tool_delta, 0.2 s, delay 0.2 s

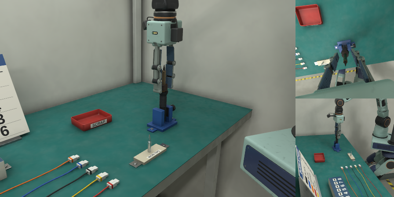R 50 219 746, 1 100 0, 60 -1 80, 50. Camera 361, 0 34 94, 100 -1 0

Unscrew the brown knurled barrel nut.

R500501500500500500461
